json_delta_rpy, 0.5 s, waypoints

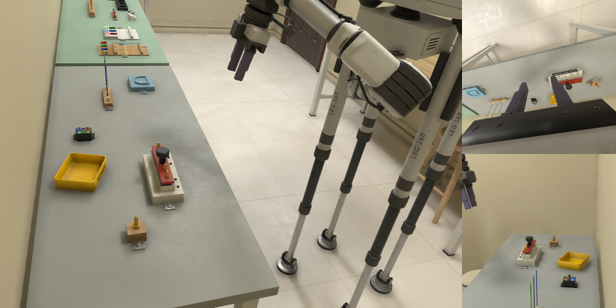R 611 -159 240, 21 -13 -97, 39 92 -4, 46. Camera 1245 510 590, -59 -60 -54, -76 64 11

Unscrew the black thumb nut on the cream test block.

{"arm": {"position": {"x": 68.3, "y": 12.8, "z": -29.1}, "rotation": {"roll": 17.5, "pitch": -0.1, "yaw": -56.9}}}
